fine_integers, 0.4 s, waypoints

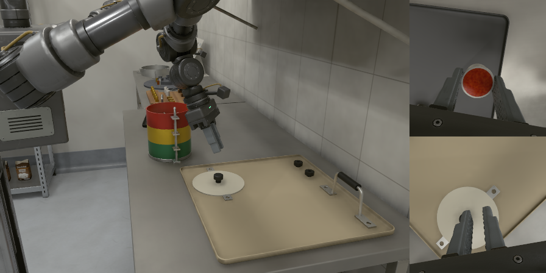R 497 -264 135, 31 -26 -92, -66 -75 0, 16. L 646 354 156, 16 -7 -99, -45 -89 -1, 41. Base. Camera 133 -1055 484, 36 87 -35, 92 -38 0
49657,-26437,13545,27531,-10403,5815,1551,64584,35359,15594,30125,-7254,2628,4091,0,0,0

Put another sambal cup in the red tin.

49652,-26433,13547,27533,-10402,5821,1551,59087,21139,18659,29311,-9604,2591,3897,2,0,2
